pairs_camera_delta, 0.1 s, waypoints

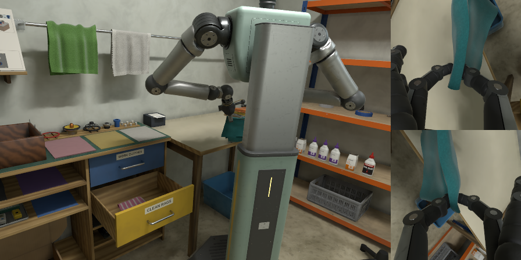R 318 -72 1551, -48 54 69, -12 -82 56, 0, tips 0 -11 144, 23 88 140, 0 7 145, -23 88 141. L 203 -68 1524, 20 54 82, 13 81 -57, 1, tips 0 10 144, 23 -77 145, 0 -8 146, -23 -87 141. Base. Camera 1286, 6 -96 -29

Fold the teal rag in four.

R: position x=+0 y=+0 z=+1 grip=-1 thumb thumb_x=+0 thumb_y=+4 thumb_z=-1 index index_x=+0 index_y=+0 index_z=+0 middle middle_x=+0 middle_y=-6 middle_z=-3 ring ring_x=+0 ring_y=+1 ring_z=+0 | L: position x=+0 y=-1 z=+1 rotation rx=-0.2 ry=+0.1 rz=+0.0 grip=-1 thumb thumb_x=+0 thumb_y=-5 thumb_z=-2 index index_x=+0 index_y=+0 index_z=+0 middle middle_x=+0 middle_y=+8 middle_z=-4 ring ring_x=+0 ring_y=-1 ring_z=-1 | base forward=-8 left=+50 turn_left=+3.9
